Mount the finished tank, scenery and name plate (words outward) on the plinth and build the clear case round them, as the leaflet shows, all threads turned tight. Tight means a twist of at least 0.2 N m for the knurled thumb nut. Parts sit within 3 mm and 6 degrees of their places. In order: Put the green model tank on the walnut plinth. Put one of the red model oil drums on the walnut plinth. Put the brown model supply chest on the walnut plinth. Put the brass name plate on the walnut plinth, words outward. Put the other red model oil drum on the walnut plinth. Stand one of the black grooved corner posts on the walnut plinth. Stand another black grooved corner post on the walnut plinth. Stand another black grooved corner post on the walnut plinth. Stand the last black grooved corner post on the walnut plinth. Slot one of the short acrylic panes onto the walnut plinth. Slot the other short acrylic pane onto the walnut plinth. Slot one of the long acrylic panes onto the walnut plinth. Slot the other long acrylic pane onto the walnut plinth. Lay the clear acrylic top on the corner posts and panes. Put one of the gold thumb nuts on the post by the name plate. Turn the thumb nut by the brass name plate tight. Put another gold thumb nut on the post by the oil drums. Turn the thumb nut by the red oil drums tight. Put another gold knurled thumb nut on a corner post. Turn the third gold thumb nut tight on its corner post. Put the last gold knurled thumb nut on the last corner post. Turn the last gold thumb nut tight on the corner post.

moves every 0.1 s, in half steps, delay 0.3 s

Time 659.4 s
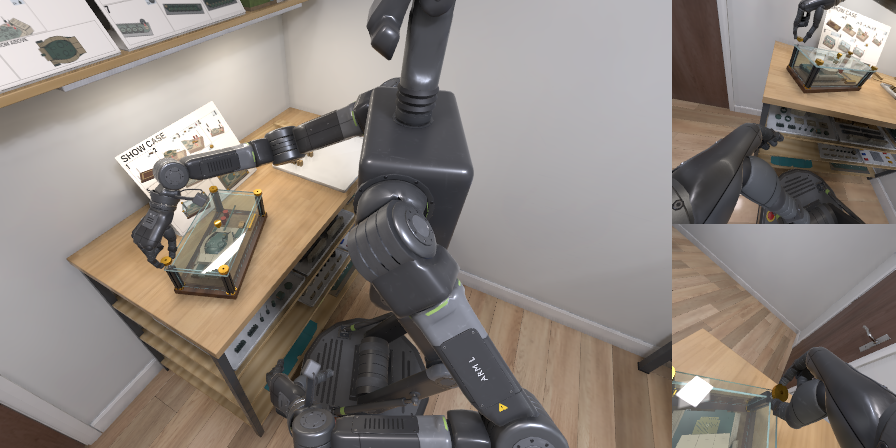C544 R391669383497600497456496410010t516530624i516565625m506545562r489543556l478542551e463627452 L483690323531566569595479478096t515512623i521394624m504394625r487393622l472396602e567639281

R502502502
R500506502
R500506502
R500508502
R500508502
R500508502
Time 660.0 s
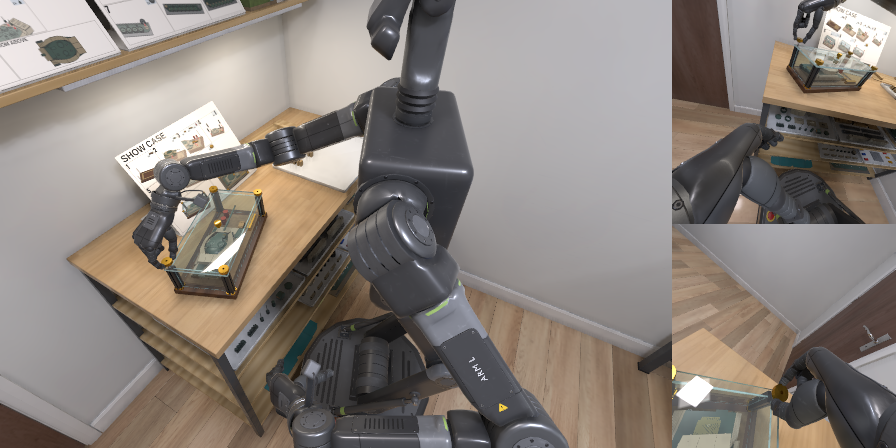C544 R391670382497600497456496410010t516530624i516565625m506545562r489543556l478542551e464628452 L483690323531566569595479478096t515512623i521394624m504394625r487393622l472396602e567639281

R500508502
hold
R500498502
hold
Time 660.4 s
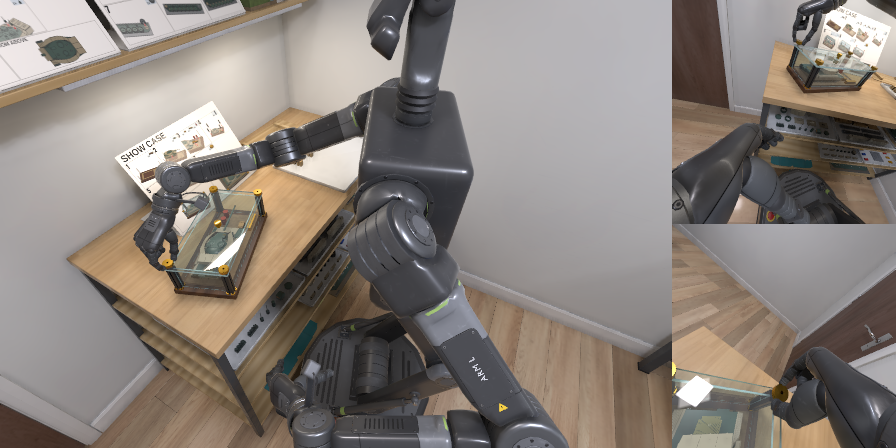C544 R391671383497600497456496410010t515530624i516565625m506545562r489543556l478542551e464628452 L483690323531566569595479478096t515512623i521394624m504394625r487393622l472396602e567639281

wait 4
Rt501516496i502485496
Rt501505499i501495499m500500501r500500501l500500501
Rt500495500i500505500m500500502r500499502l500499502
Rt497496500i502504500m500500503r500499503
Rt492498500i508502500m500500503l501499502
Rt487503500i513497500r500500502l501500502
Rt486507500i513493500m500499502
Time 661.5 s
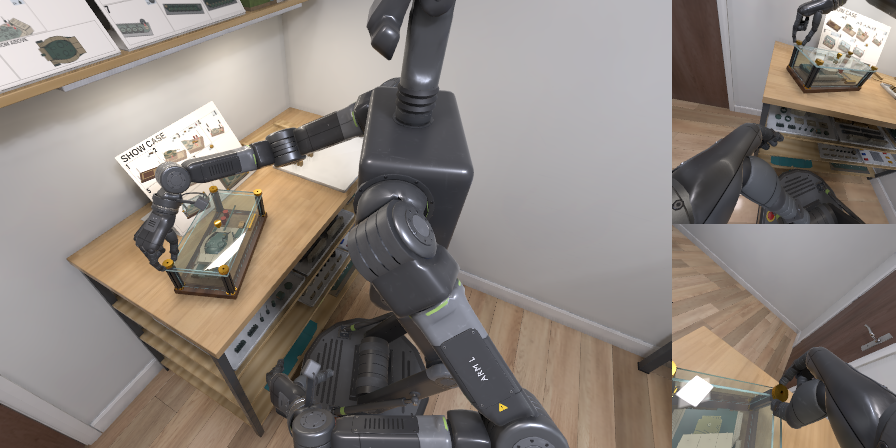C544 R391671383497600497456496410012t515528625i516566625m506545563r490542557l478542552e464629452 L483690323531566569595479478096t515512623i521394624m504394625r487393622l472396602e567639281

Rt492508500i508492500r500500501
Rt501511499i500490498r500500501l500500501
Rt509514498i493486496m500500501
Rt512515498i492486495
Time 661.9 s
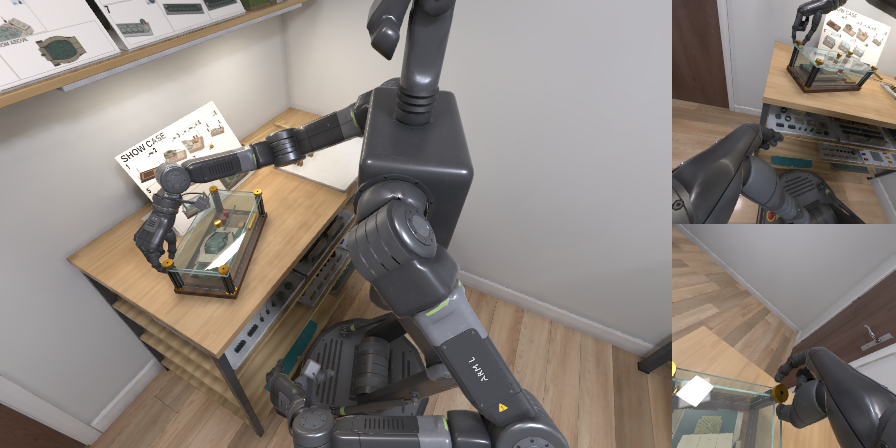C544 R391671383497600497456496410012t503528625i529565626m506545566r490542560l478541555e464629452 L483690323531566569595479478096t515512623i521394624m504394625r487393622l472396602e567639281

Rt513509499i494490497r500500501
Rm500500501
Rt514509498i494490496l501500501
R502500500t514511497i493490495
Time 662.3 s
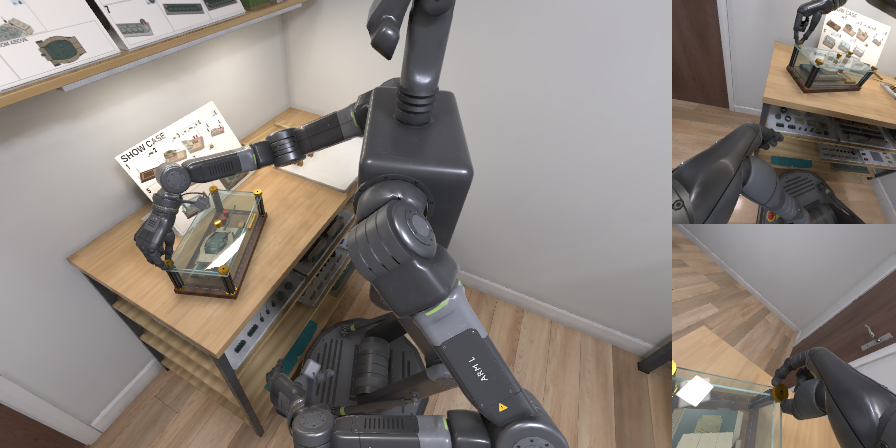C544 R391671383497600497456496410000t501536624i529558625m506544568r490542561l478541555e464629452 L483690323531566569595479478096t515512623i521394624m504394625r487393622l472396602e567639281

Rt514512496i493489495
Rt514514495i493489495
Rt513516495i494487495
Rt511517495
